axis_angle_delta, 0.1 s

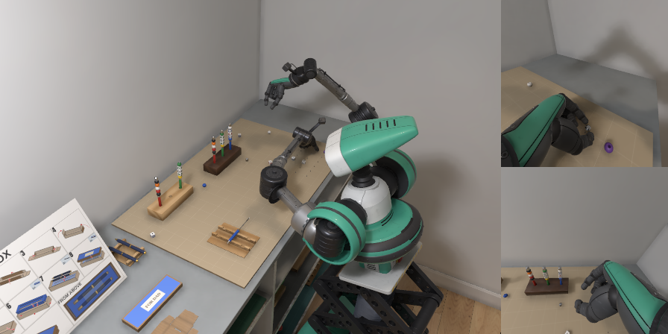R 610 -155 273, 13 45 -88, 96 -27 0, 11, tips 15 29 124, 15 66 126, 6 43 74, -10 40 66, -21 39 60. L 487 -345 22, -30 -51 -81, -86 51 0, 8, tips 15 -29 124, 15 -62 126, 6 -43 74, -10 -40 66, -21 -39 59. Base. Camera -311 1120 1092, 51 -63 -58, -78 -63 1

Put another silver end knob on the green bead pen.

right position: 0.0 0.0 0.0; thumb: 0.0 0.0 0.0; index: 0.0 0.0 0.0; middle: 0.0 0.0 0.0; ring: 0.0 0.0 0.0; little: 0.0 -0.1 0.0
left position: 0.0 0.0 0.0; rotation: 0.91 0.36 -0.19 0.1; gripper: 0.2; thumb: 0.0 -0.4 0.0; index: 0.1 0.5 0.0; middle: 0.0 0.0 0.0; ring: 0.0 0.0 -0.1; little: 0.0 0.0 0.0
